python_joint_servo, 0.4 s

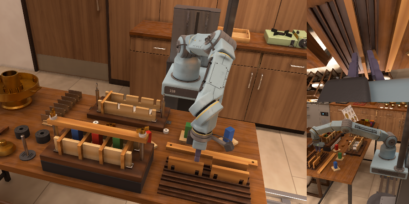R joints -26 67 -37 56 14 80 60, 728 133 98, 0 0 -100, -100 0 0, 21. Torso joints 590. Base. Camera 1417 124 704, -84 -19 -51, -24 97 5
arm.servo_j([-0.450, 1.161, -0.643, 0.973, 0.243, 1.395, 1.054])
arm.gripper.move(0.021)
torso.move(0.590)
base.move(0.000, 0.000, 0.000)

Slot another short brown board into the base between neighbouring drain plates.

arm.servo_j([-0.415, 1.191, -0.628, 0.987, 0.270, 1.340, 1.035])
